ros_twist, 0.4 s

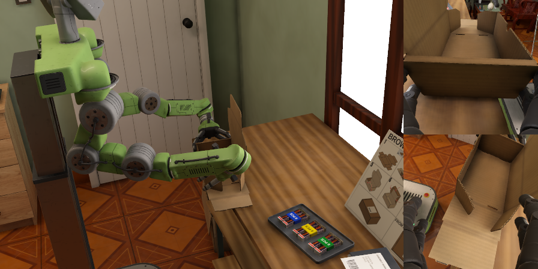R 449 -160 886, 0 76 -64, 95 20 24, 126, tips 19 -76 146, 18 75 146, -18 75 146, -18 -75 146. L 513 132 818, -11 -93 -35, -99 11 0, 126, tips 18 80 141, 18 -84 139, -18 -82 141, -18 80 142. Base. Camera 39 -1624 1842, 21 86 -46, 96 -28 -8

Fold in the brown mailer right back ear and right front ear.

right_twist: {linear: {x: 0.032, y: -0.039, z: -0.097}, angular: {x: 0.37, y: 0.41, z: -0.45}}
right_gripper: {position: 0.126}
right_thumb: {thumb_x: 0.000, thumb_y: 0.000, thumb_z: 0.000}
right_index: {index_x: 0.000, index_y: 0.000, index_z: 0.000}
right_middle: {middle_x: 0.000, middle_y: 0.000, middle_z: 0.000}
right_ring: {ring_x: 0.000, ring_y: 0.000, ring_z: 0.000}
left_twist: {linear: {x: 0.000, y: -0.001, z: 0.000}, angular: {x: 0.00, y: 0.00, z: 0.00}}
left_gripper: {position: 0.126}
left_thumb: {thumb_x: 0.000, thumb_y: 0.000, thumb_z: 0.000}
left_index: {index_x: 0.000, index_y: -0.003, index_z: -0.001}
left_middle: {middle_x: 0.000, middle_y: 0.003, middle_z: 0.000}
left_ring: {ring_x: 0.000, ring_y: 0.000, ring_z: 0.000}
cmd_vel: {linear: {x: 0.000, y: 0.000}, angular: {z: 0.000}}
